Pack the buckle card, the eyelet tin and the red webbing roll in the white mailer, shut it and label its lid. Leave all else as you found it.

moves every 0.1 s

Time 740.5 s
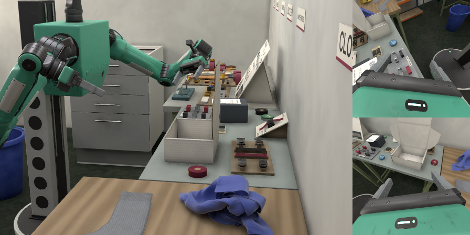C516 R444572584585551516527486405110e346613609 L512590726461553425427532561110e492605838

R499499501 L499499501
B500498501
B499492503
B498482505
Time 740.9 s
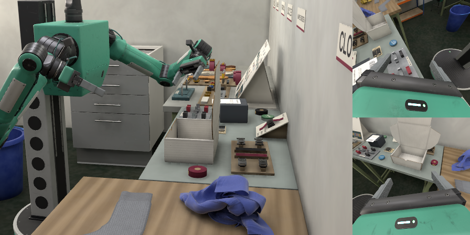C516 R445572583584551517527486405110e346613608 L511590725461553425427531560110e491604838

B497473508
B497464511
B497457514
B496450516
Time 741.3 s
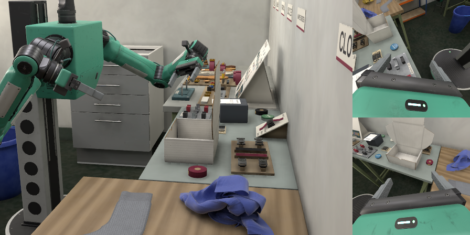C516 R445572570584551520530486406110e346613594 L507590715463553424425532558110e484605828

B495444518
B495439520
B495434521
B494429523
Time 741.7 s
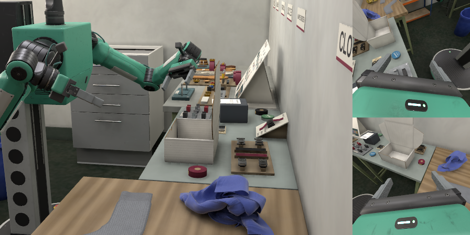C516 R448572550583551524536486408110e347613568 L501590697468553422422532554110e472605809

B494427523
B494427523
B494426523
B494427523
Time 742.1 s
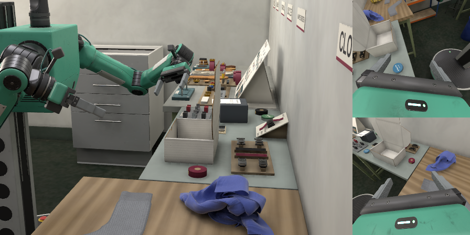C516 R451572528581551529541486410110e350613537 L495590678473553420419531549110e458605786

B495430522
B495434521
B495439520
B495443519
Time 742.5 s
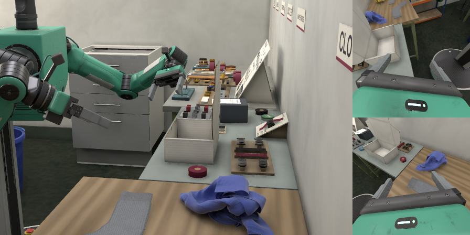C516 R457572504579551535547486413110e355613508 L490590657478553418415531543110e447605764

B496450516
B496457514
B497465511
B498473509
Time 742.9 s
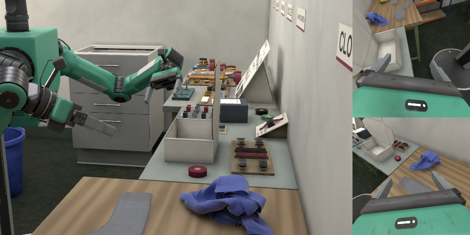C516 R460573490577551538551486415110e359613490 L488590644481553418414531540110e440605749

B498482505
B499491503
hold
hold
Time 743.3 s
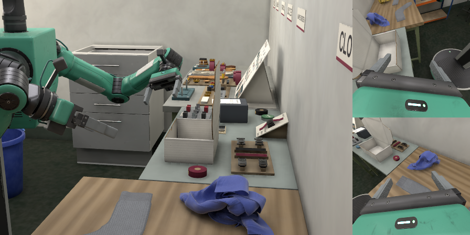C516 R461572487577551539551486415110e360613485 L488590642482553417414531539110e438605745

hold
hold
L504497501502498490462
L510496503505495479500
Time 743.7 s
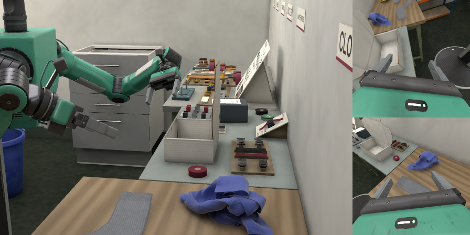C516 R461573487577551539551486415110e360613485 L490590642489556418416539538091e439604746

L517495504507493467500
L522494504508493460500
L526492504509494455500
L528489504509495452500
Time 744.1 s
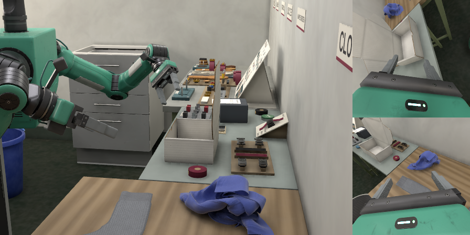C516 R461572488577551539551486415110e360613485 L498588643525560424441572537072e436602750

L527488504509497452500
L525486504510499453500
L524485504511499453500
L522484505512499453500
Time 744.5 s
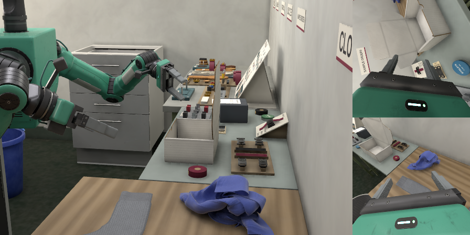C516 R461572488577551539551486415110e360613485 L510581644565534432505587549072e432605752

L520483505514500453500
L518481505515501454500e489509501
L516480505516501455500e492507501
L514480506517500454500e493506501
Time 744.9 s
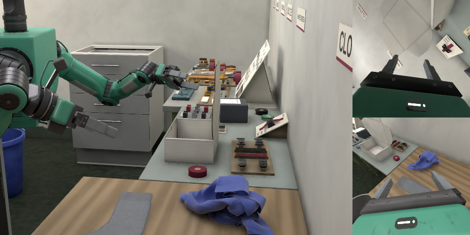C516 R461573488577551539551486415110e360613485 L518574646576500435555554564072e427609752

L512481505518501455500e496505500
L510480506519502455500e499502499
L508482506520502455500e501500499
L506486505520502456500
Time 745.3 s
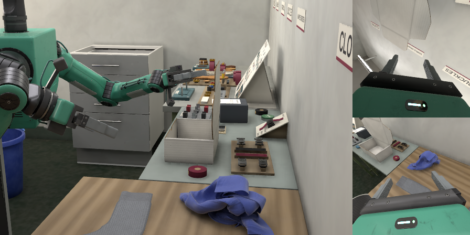C516 R461572488577551538551486415110e360613485 L522567648565471429572492569072e426610753

L505490504520504457500
L504493504521505457500
L502497505521506457500
L501501505522508457500
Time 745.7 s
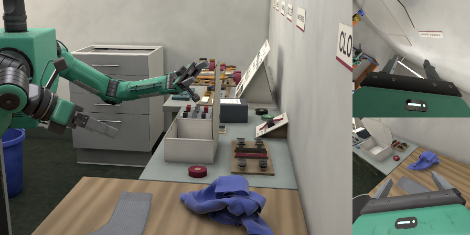C516 R461572488577551538551486415110e360613485 L524565649537462415552433553072e431607751

L501506506523510458500
L501509506523512459500
L501514506524514461500
L501517507525515461500
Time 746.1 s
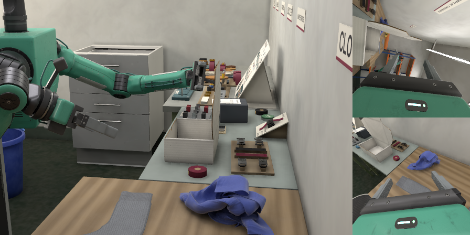C516 R461572488577551538551486415110e360613485 L526569651507477403513404524072e441599747

L501521507526516463500
L503524508527517463500
L505527507527518464500
L506529507527518465500
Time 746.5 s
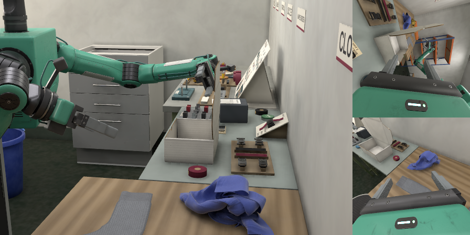C516 R461572488577551538551486415110e360613485 L528581654479523405455411488072e452586741

L508532507528519464500
L511532507527520465500
L514532508527522466500
L515533509526523466500
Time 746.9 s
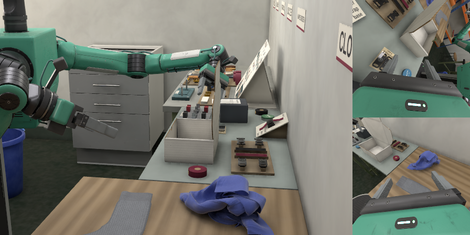C516 R461572488577551538551486415110e360613485 L533593656477562425418446480072e460574733

L517533510525524468500
L519534511524525470500
L517533508521522475500
L512532506516517482500
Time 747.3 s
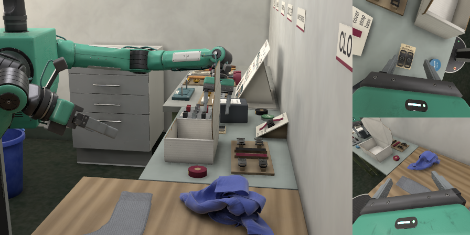C516 R461572488577551538551486415110e360613485 L540607660490590457401489501072e464569728

L507530503510511489500
L503525501505506494500
L500515500
hold
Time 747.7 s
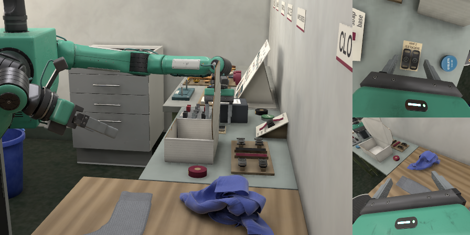C516 R461572488577551538551486415110e360613485 L543618660496594466401500512072e464571726

hold
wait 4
L498498502
hold
hold
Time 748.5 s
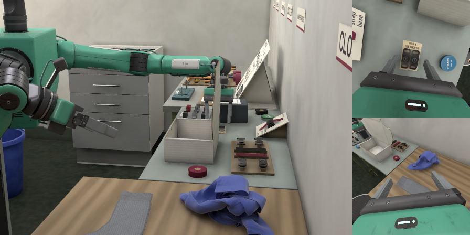C516 R461572488577551539551486415110e360613485 L542617660496594466401500511072e464571726

hold
L500504500
L500509500
L500511500
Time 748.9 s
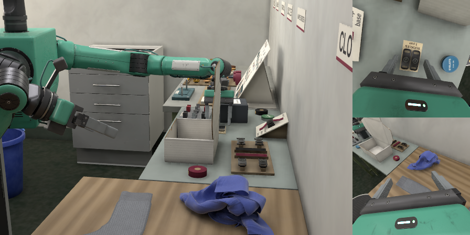C516 R461572488577551538551486415110e360613485 L543620660496594466401500511072e464572726

L500509500
L499506500
hold
hold
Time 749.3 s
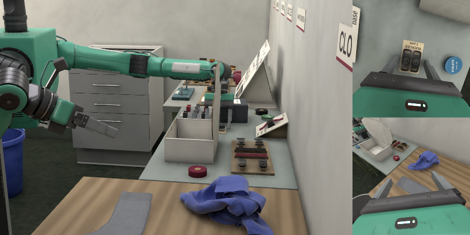C516 R461572488577551538551486415110e360613485 L543622660496594466401500511072e464573725

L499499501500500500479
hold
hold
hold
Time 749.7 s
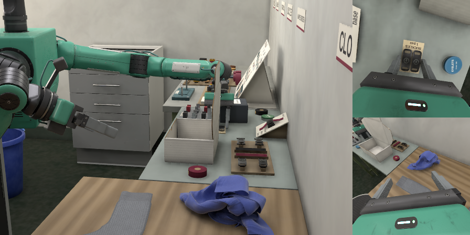C516 R461572488577551539551486415110e360613485 L543622660496594466401500511055e464573725

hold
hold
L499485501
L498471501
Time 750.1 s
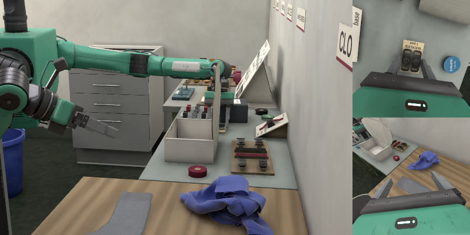C516 R462573488577551538551486415110e360613485 L543618660496594466401500511055e464572725

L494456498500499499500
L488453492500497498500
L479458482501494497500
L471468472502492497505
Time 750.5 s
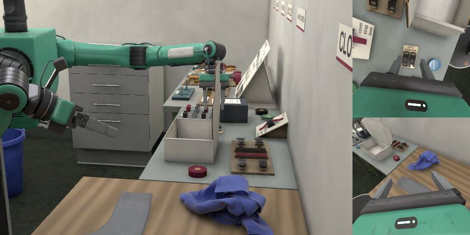C516 R461572488577551539551486415110e360613485 L537601655501594467400503505051e464565729

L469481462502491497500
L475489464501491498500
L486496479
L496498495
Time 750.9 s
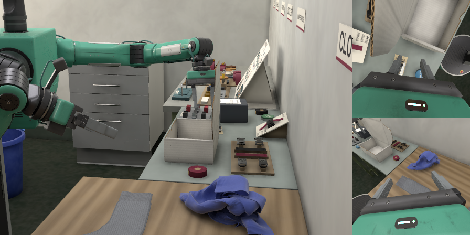C516 R461573487577551539551486415110e360613485 L528597643507595469400506496051e464563729

hold
L500500504500500500521
L506504512499502501500
L514510524498504502500
